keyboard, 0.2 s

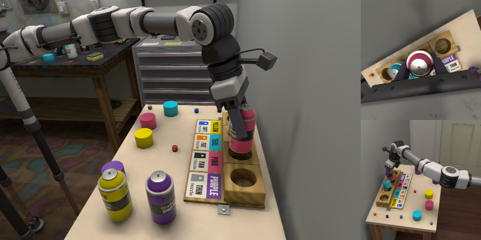R 128 275 413, 33 93 -15, -40 0 -91, 51. Camera 1248, -3 52 85, 100 6 0

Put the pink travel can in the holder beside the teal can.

> d2 f5 x10
